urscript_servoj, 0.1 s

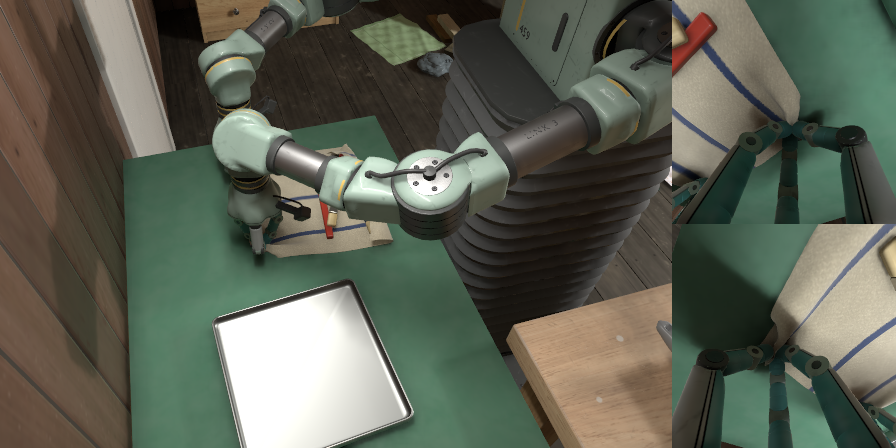R joints 80 9 -89 54 -126 98 93, 616 -58 16, -1 5 -100, -21 98 5, 10, tips 0 -22 143, 5 -6 146, -5 -7 146. L joints 75 16 -80 62 -136 105 94, 610 102 17, -1 -5 -100, 13 99 -5, 6, tips 0 19 143, 5 5 147, -5 6 146. Torso joints 374. Base. Camera 613 714 753, -14 -63 -76, -98 22 0
servoj([1.3876, 0.1625, -1.5539, 0.9511, -2.1923, 1.7113, 1.6210]) # right
rq_move(238) # right
set_thumb([0.000, -0.022, 0.143]) # right
set_index([0.005, -0.006, 0.146]) # right
set_middle([-0.005, -0.007, 0.146]) # right
servoj([1.3118, 0.2788, -1.3910, 1.0821, -2.3802, 1.8289, 1.6433]) # left
rq_move(243) # left
set_thumb([0.000, 0.019, 0.143]) # left
set_index([0.005, 0.005, 0.147]) # left
set_middle([-0.005, 0.006, 0.146]) # left
set_torso([0.374])
set_base([0.000, 0.000, 0.0000])

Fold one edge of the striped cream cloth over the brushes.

servoj([1.3872, 0.1619, -1.5539, 0.9485, -2.1923, 1.7107, 1.6194]) # right
rq_move(198) # right
set_thumb([0.000, -0.013, 0.139]) # right
set_index([-0.024, -0.015, 0.124]) # right
set_middle([0.024, -0.015, 0.125]) # right
rq_move(203) # left
set_thumb([0.000, 0.008, 0.137]) # left
set_index([-0.024, 0.015, 0.124]) # left
set_middle([0.024, 0.014, 0.124]) # left
set_base([0.000, 0.000, 0.0001])
